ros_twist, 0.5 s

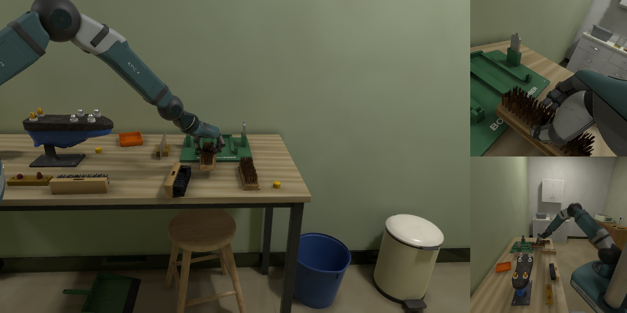R 739 117 73, 17 35 -92, 95 -31 5, 36, tips 16 19 125, 21 71 125, 4 69 125. Base. Camera 265 -849 522, 47 78 -40, 86 -51 2

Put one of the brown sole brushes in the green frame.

twist: {linear: {x: 0.001, y: 0.011, z: -0.006}, angular: {x: 0.00, y: 0.00, z: 0.01}}
gripper: {position: 0.021}
thumb: {thumb_x: 0.000, thumb_y: 0.000, thumb_z: 0.000}
index: {index_x: 0.000, index_y: 0.000, index_z: 0.000}
middle: {middle_x: 0.000, middle_y: 0.000, middle_z: 0.000}
cmd_vel: {linear: {x: 0.000, y: 0.000}, angular: {z: 0.000}}
